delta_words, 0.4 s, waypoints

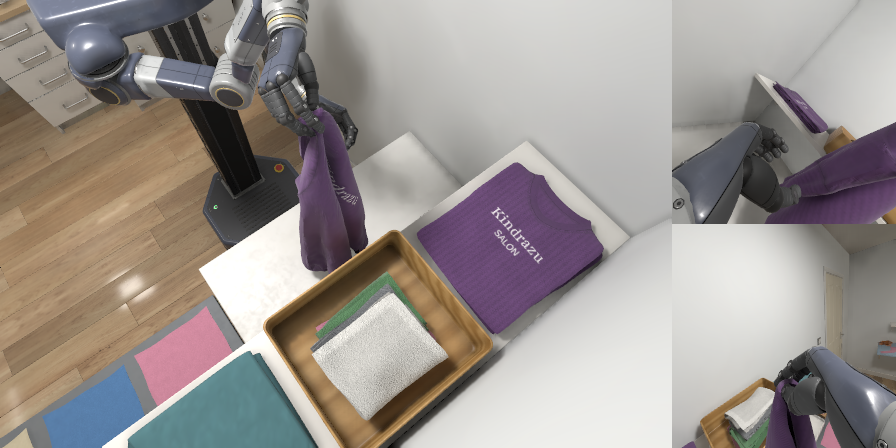R -28 514 371, 51 60 -61, -53 -34 -78, 0, tips 14 55 118, 23 58 126, 3 60 126, -13 51 122, -28 52 109. L -6 876 569, 7 20 -98, -100 -2 -7, 49, tips 15 -15 124, 21 -79 125, 4 -79 126, -13 -79 122, -28 -81 110. Base. Camera 1286, 0 93 37, 100 0 0

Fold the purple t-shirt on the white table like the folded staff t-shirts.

R right 0t506520486i496475488m501487493r500500500l500500500 L left 20 up 3 near 23 tipnear 2 ccw 14 tipleft 2 close 1t500500500i500501500m500501499r500501500l500501500 B500500500
